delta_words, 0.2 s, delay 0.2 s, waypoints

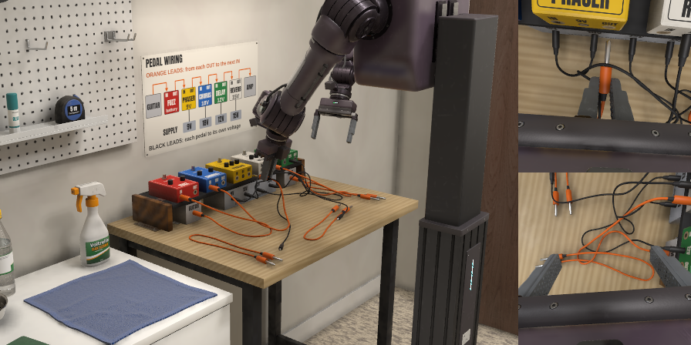R 232 556 2285, -21 88 -42, -89 0 46, 110. L 26 642 2141, -22 96 18, 64 0 77, 13. Base. Camera 741, 0 28 96, 100 -1 0

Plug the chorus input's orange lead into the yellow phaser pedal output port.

R tipaway 0 L right 16 near 22 tipnear 15 ccw 5 tipright 19 close 13 B500500500
